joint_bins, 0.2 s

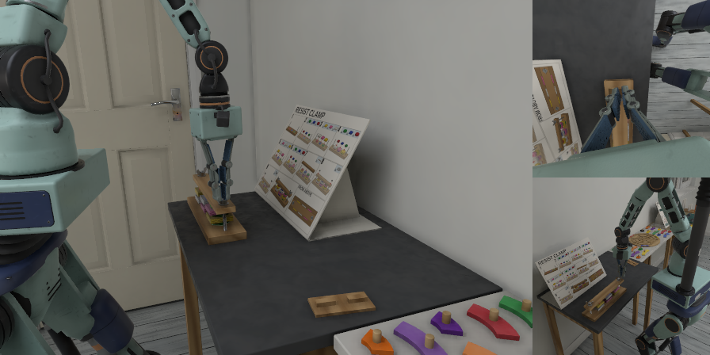R joints -59 24 -35 134 27 29 65, 335 153 124, 1 -1 -100, -90 -44 0, 7. Torso joints 380. Base. Camera 355 -714 386, 9 96 -26, 99 -10 -3

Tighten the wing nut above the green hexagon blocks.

135 123 138 128 116 128 71 87 128 128 128 128
